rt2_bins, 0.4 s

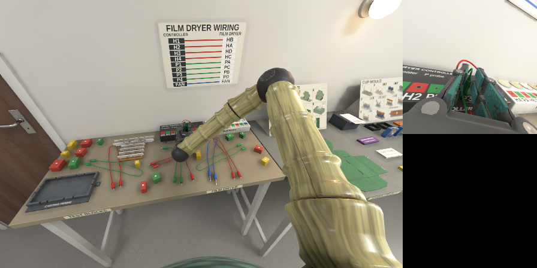R 876 -160 81, 94 -35 -3, -35 -94 0, 18. Base. Head -17 38. Camera 133 -26 611, 75 -23 -61, -29 -96 0

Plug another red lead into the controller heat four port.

0 118 131 137 128 129 127 214 128 128 128 128 128
